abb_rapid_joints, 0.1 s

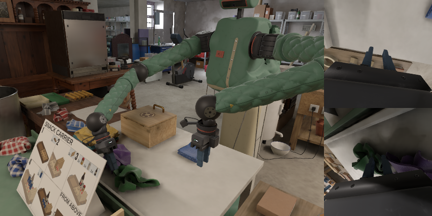R joints 71 12 -88 49 -73 63 -158, 976 63 48, -8 50 -86, 8 -86 -51, 22. L joints 97 56 -117 101 90 -68 -38, 773 377 163, 0 -1 -100, -99 -14 0, 28. Torso joints 786. Camera 1325 798 616, -60 -72 -35, -77 63 2
T_ROB_R: MoveAbsJ [71.1,11.7,-88.0,48.7,-73.4,63.2,-158.0], vmax, fine, tool0;
T_ROB_R: g_MoveTo 21.6;
T_ROB_L: MoveAbsJ [97.3,56.0,-116.8,101.1,89.8,-68.3,-37.6], vmax, fine, tool0;
T_ROB_L: g_MoveTo 27.7;
Set_torso [785.7];

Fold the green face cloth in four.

T_ROB_R: MoveAbsJ [70.4,10.6,-88.1,47.4,-73.7,62.5,-158.5], vmax, fine, tool0;
T_ROB_L: MoveAbsJ [97.3,56.0,-116.8,101.2,89.7,-68.3,-37.5], vmax, fine, tool0;
